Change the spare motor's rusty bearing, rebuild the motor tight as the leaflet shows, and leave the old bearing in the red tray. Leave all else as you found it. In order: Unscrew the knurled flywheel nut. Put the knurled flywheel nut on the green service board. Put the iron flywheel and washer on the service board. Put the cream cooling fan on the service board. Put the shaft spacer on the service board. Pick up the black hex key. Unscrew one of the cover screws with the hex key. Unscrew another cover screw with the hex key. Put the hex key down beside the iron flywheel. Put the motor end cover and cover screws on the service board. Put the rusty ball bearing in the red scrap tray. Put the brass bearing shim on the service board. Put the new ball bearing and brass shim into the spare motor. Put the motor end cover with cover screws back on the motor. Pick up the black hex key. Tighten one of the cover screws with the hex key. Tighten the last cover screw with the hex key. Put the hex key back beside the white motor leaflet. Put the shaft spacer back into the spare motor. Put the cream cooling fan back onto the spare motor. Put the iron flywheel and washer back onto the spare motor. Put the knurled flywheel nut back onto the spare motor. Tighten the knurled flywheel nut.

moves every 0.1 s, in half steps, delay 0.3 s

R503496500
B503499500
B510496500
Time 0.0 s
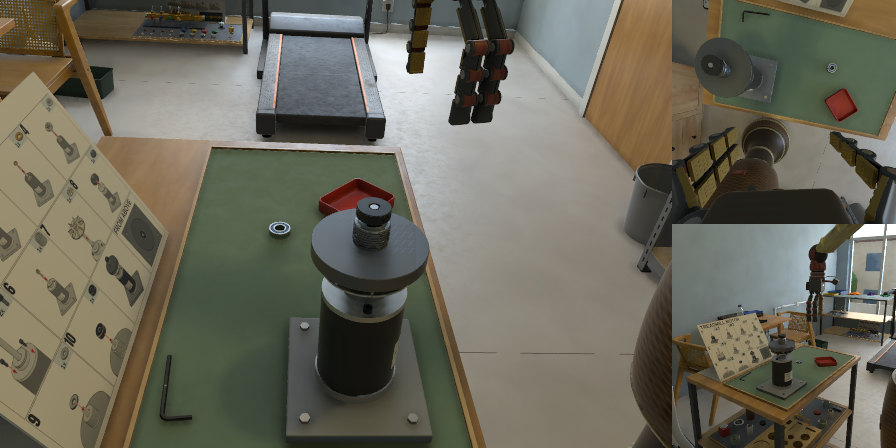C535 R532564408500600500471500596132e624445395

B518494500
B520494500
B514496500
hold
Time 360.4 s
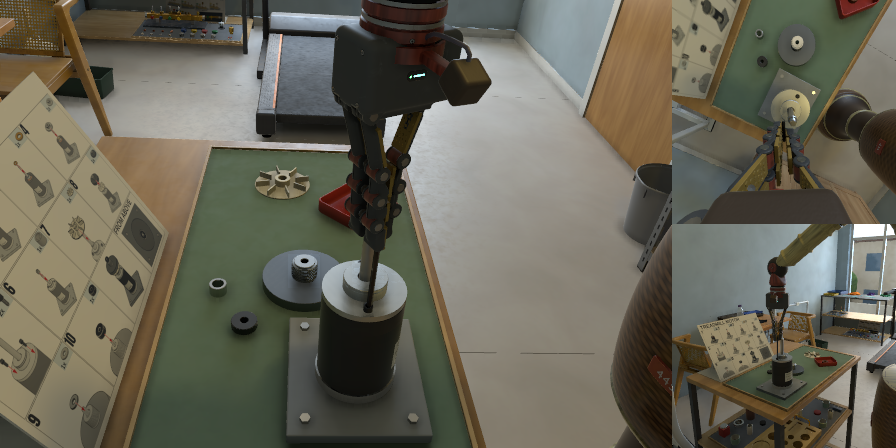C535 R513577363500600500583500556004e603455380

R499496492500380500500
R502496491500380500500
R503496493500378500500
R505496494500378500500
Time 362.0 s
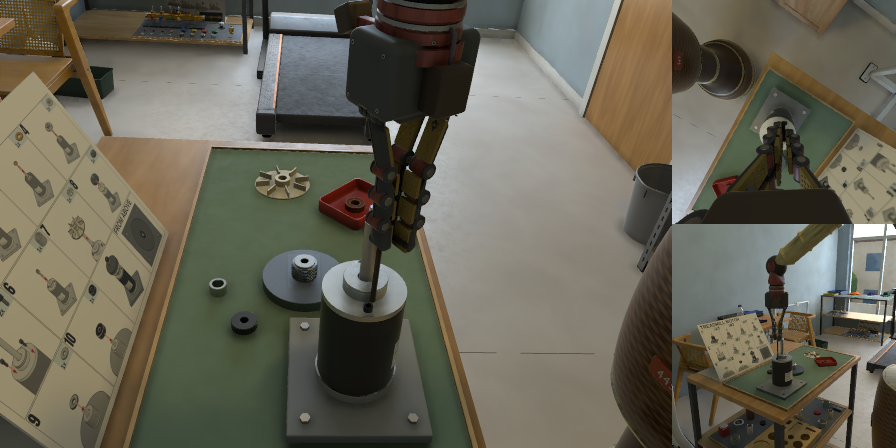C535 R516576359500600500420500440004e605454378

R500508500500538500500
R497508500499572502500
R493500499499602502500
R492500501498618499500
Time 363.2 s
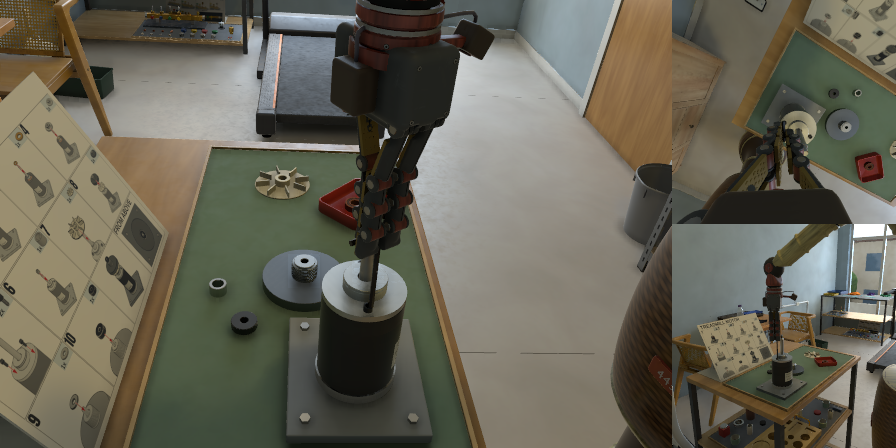C535 R512578360500600500443500582004e602456378

R506500512500624500500
R508500512500624500500
R510500510500614500500
R508500506500572500500
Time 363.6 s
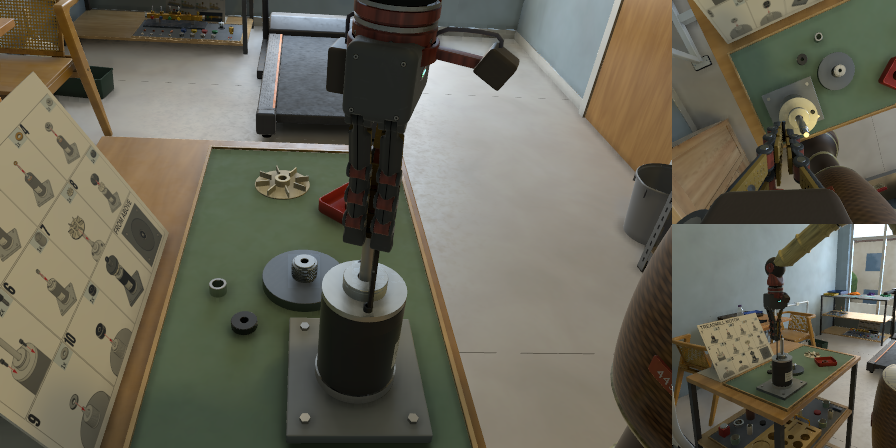C535 R512578362500600500539500592004e602456379

R505498504501526498500
hold
hold
R502490501500482500500
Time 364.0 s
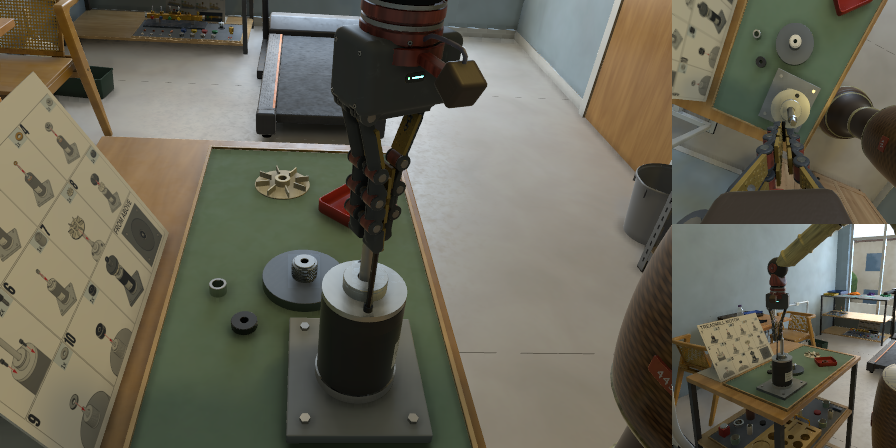C535 R513578363499600499588501548004e603455380

R500486500502460501500
R498486496502426501500
R498492493500396500500
R498496493500382500500
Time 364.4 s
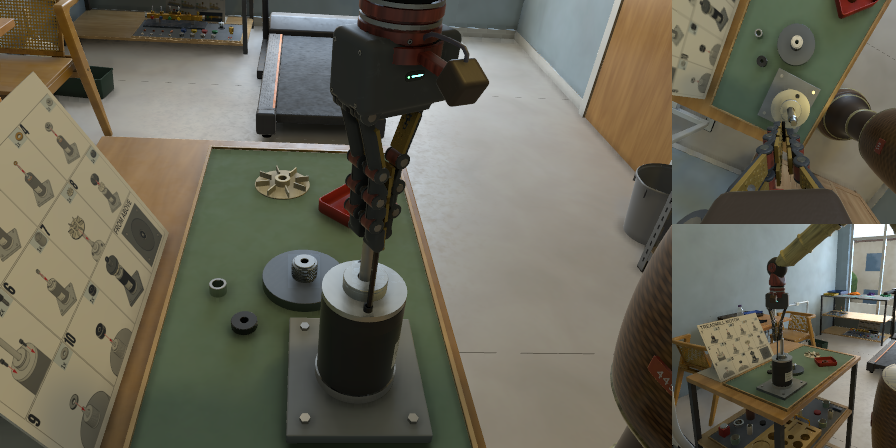C535 R513577363500600499583500556004e603455380

R498498493500380500500
R501496493500378500500
R503496493500378500500
R506496492500380500500
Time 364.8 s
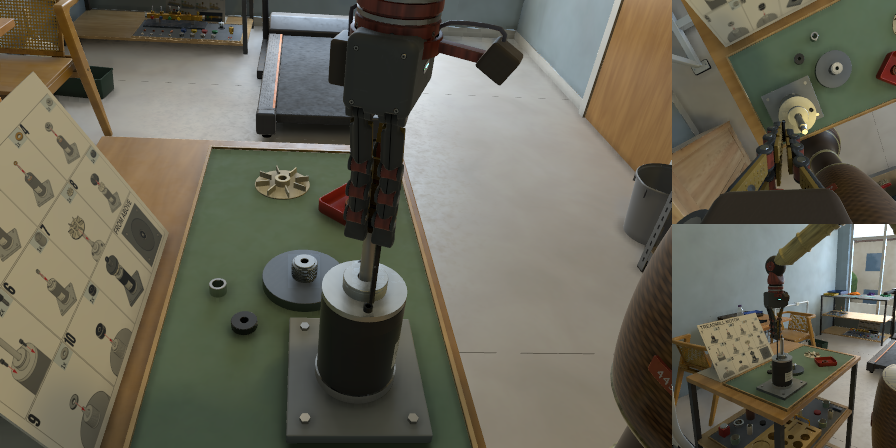C535 R512576361500600500522500598004e603455379

R508498493500380500500
R509498495500378500500
R511496496500378500500
R511496499499378502500
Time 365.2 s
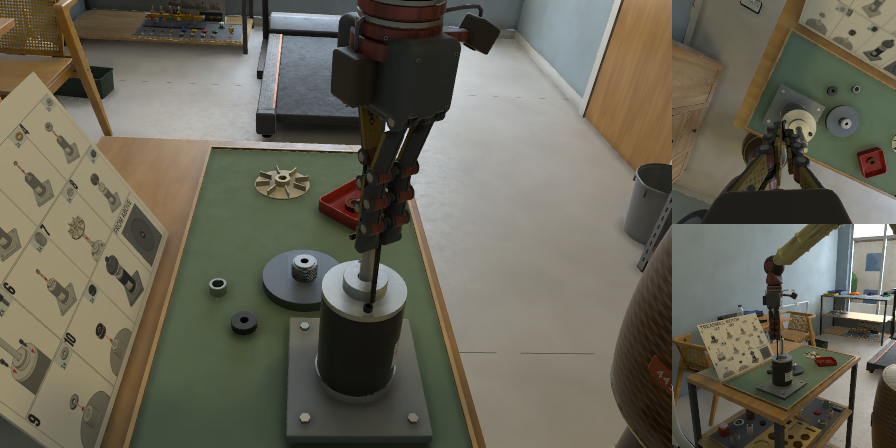C535 R513576359500600500438500579004e603455378

R512496502499378502500
R510496503500378500500
R509496505502386501500
R506498505500428500500
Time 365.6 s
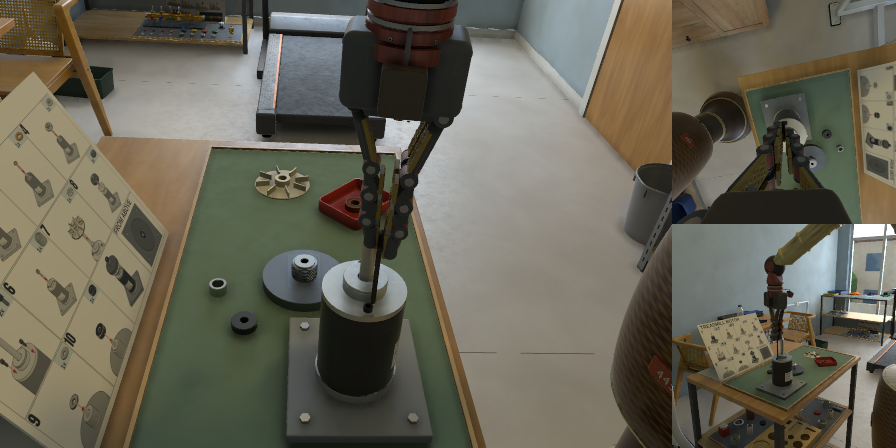C535 R515576358500600500400500500004e604455378

R505498504500474500500
R503498503500496500500
hold
R502498501500502500500
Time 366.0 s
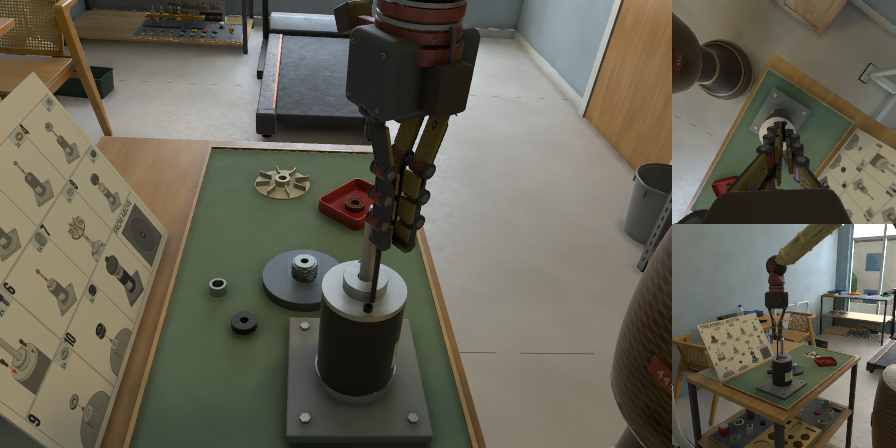C535 R516576359500600500421500439004e605454378

R500504500500516500500
R500508500500538500500
R497506500500572500500
R493500499500604500500
R492500501500618500500
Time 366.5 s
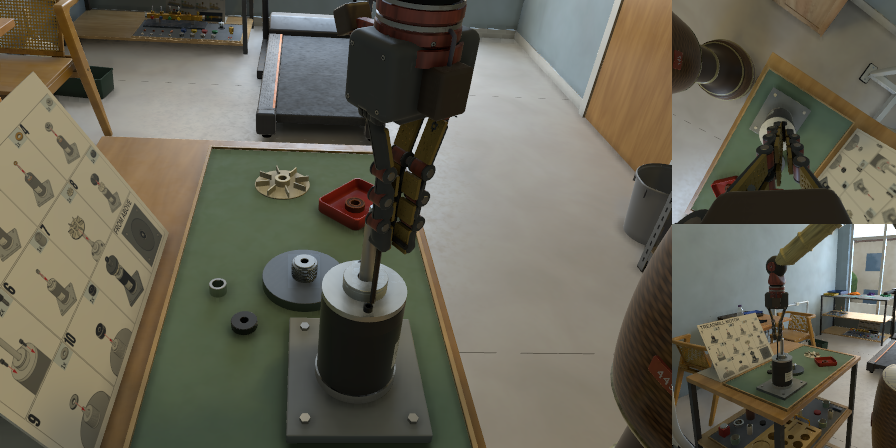C535 R516577359500600500418500443004e605454378

R492500504499622502500
R493500505499622502500
R494500508500622500500
R495500509500622500500
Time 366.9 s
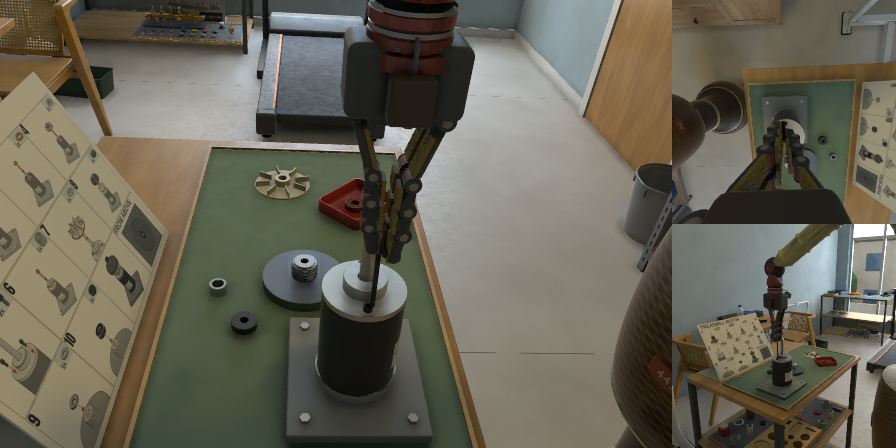C535 R514578358500600500400500506004e603455378

R497500510500622500500
R498500512500622500500
R500500513500622500500
R503500513500624500500
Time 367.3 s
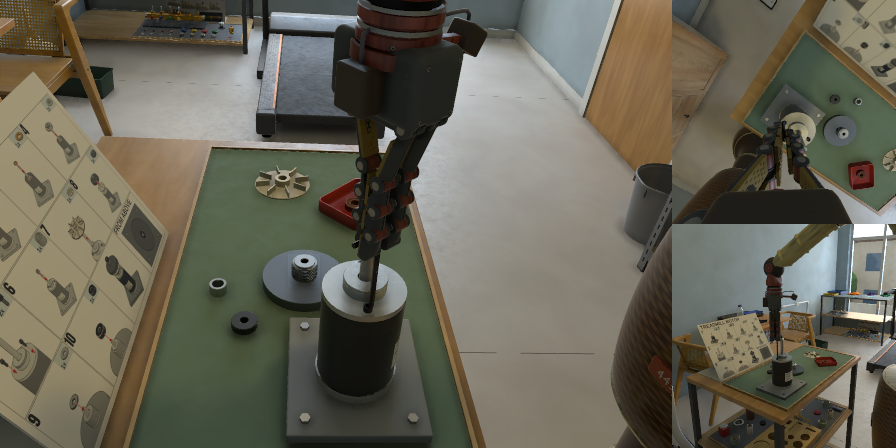C535 R513578359500600500434500575004e602456378

R506500512500624500500
R508500512502622501500
R510500510502614501500
R508500506500572500500
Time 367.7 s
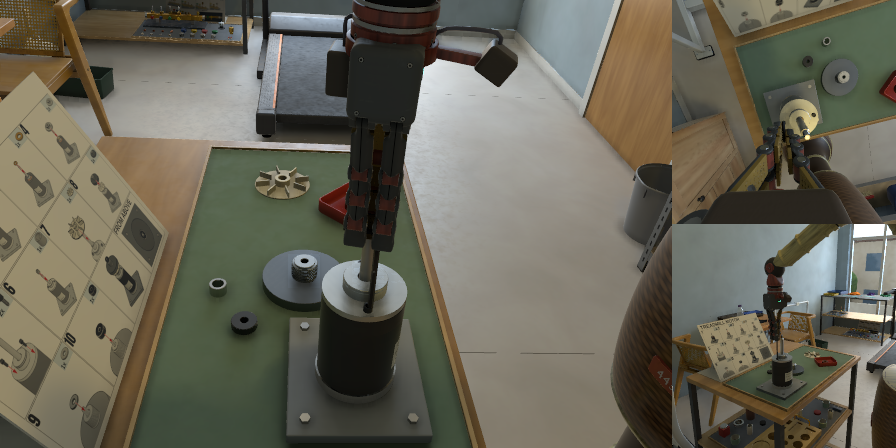C535 R512578361501600500518500598004e602456379

hold
R503498503501504498500
hold
hold
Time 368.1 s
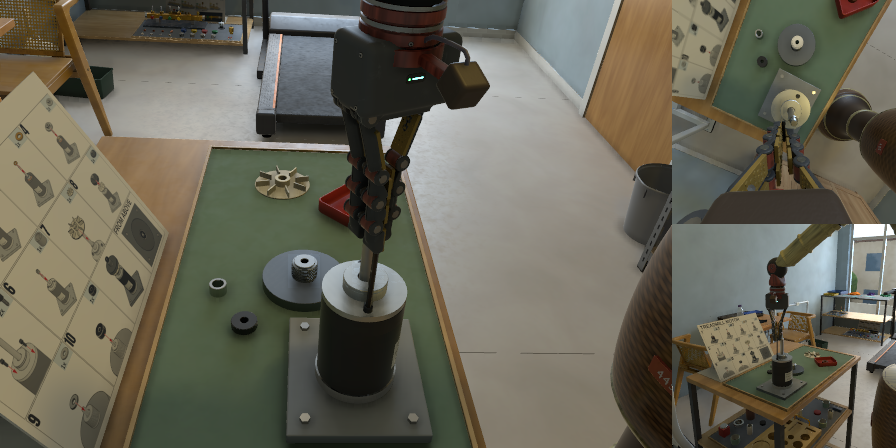C535 R513578363499600500587501550004e603455380

R502492501500482500500
R500486500500460500500
R497486497500426500500
R497492495500396500500
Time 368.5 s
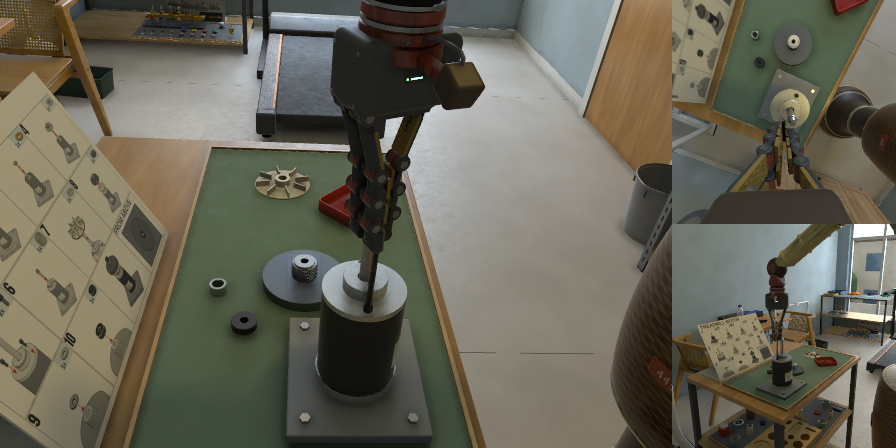C535 R513578363500600500588500548004e603455380

R496496492500382500500
R499496492500378500500
R502496491502378501500
R503496493502380501500
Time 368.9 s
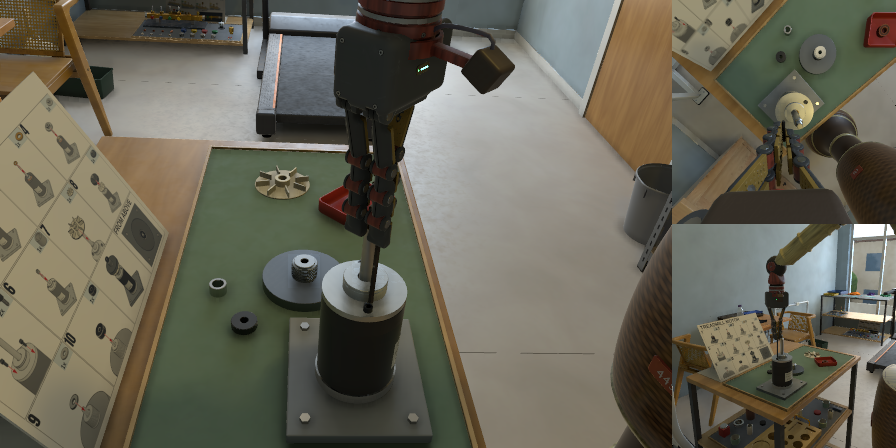C535 R512576362500600500553500585004e603455379

R505496494500380500500
R508498493500378500500
R509498495500378500500
R511496496500378500500
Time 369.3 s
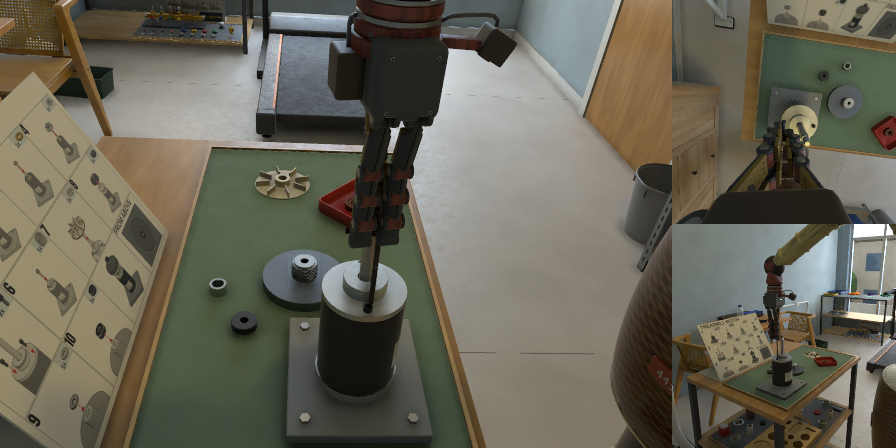C535 R512576360500600500467500594004e603455378

R511496499500378500500
R512496502500378500500
R510496503500378500500
R509498505500386500500
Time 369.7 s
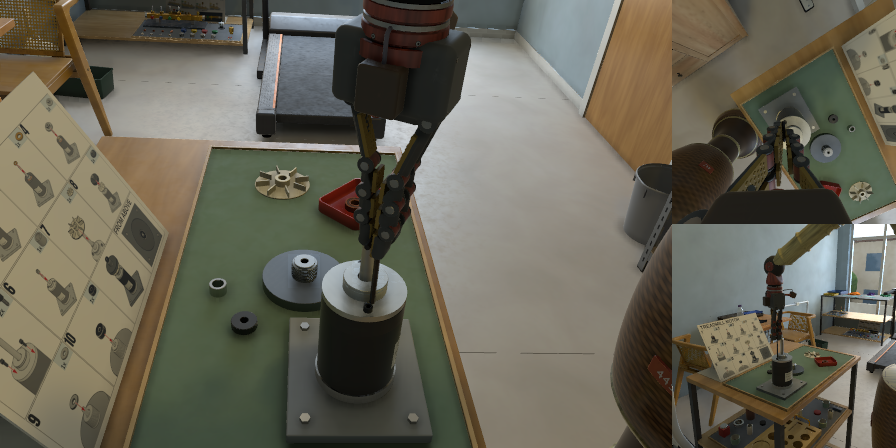C535 R514576359500600500406500533004e604455378

R506498505500428500500
hold
R503496503500496500500
hold
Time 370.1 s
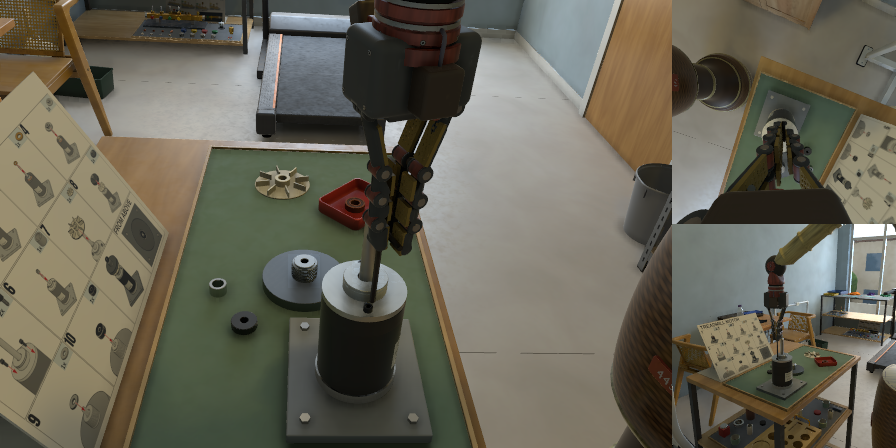C535 R515576359500600500414500448004e605454378

hold
R500504500500516500500
R500510500500538500500
R496508499500574500500
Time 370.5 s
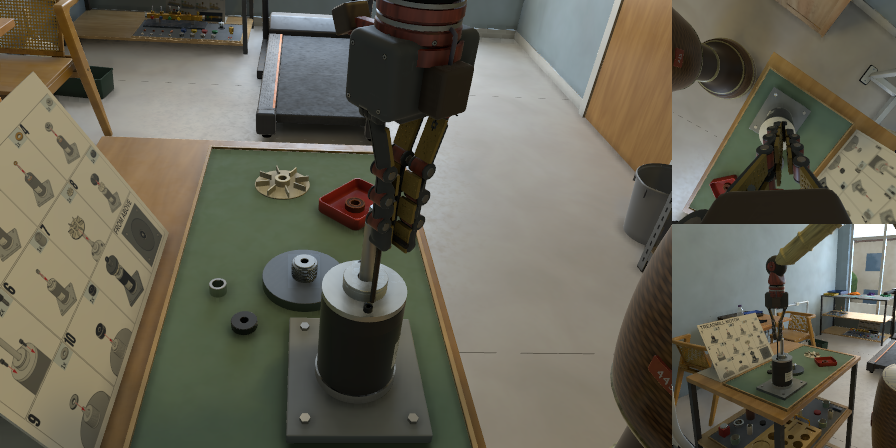C535 R516576359500600500421500439004e605454378

R493500499499604502500
R492500501499618502500
R492500504499622502500
R493500505500624500500
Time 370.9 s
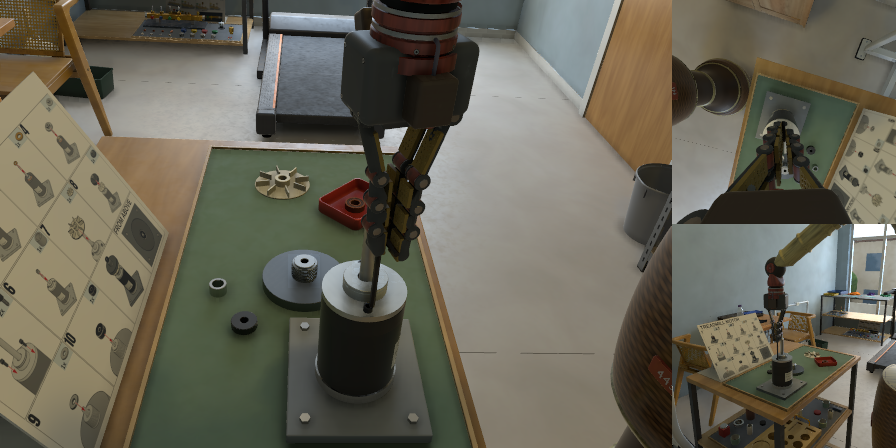C535 R515578359500600500404500474004e604455378

R494500508500622500500
R495500509500622500500
R497500510500622500500
R498500512499622502500
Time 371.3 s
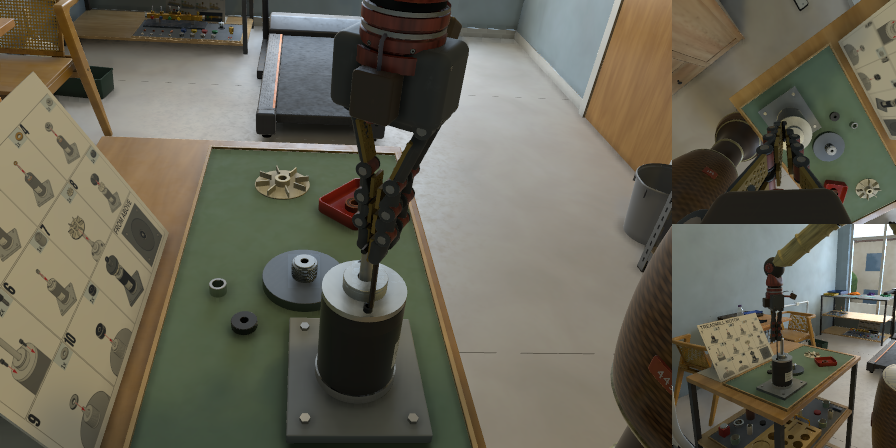C535 R513578359500600500419500559004e603456378

R503500513499622502500
R504500514500624500500
R506500512500624500500
R507500511500622500500
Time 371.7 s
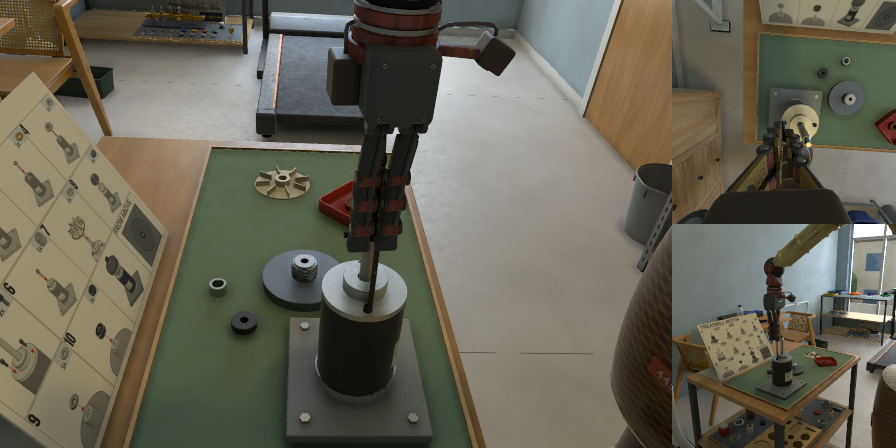C535 R512578360500600500484500599004e602456378

R508500509500614500500
R508500506500572500500
R505498504500526500500
hold
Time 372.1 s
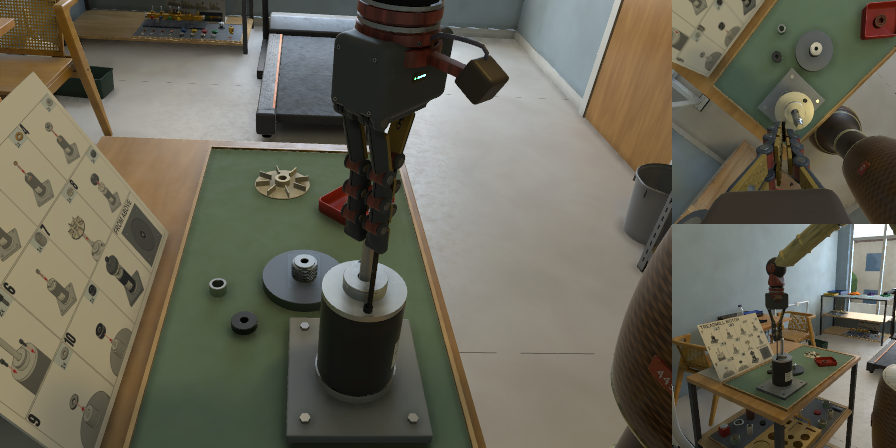C535 R513578362500600500575500566004e602456379

hold
R502490501501482498500
R500486500501460498500
R498488496500426500500
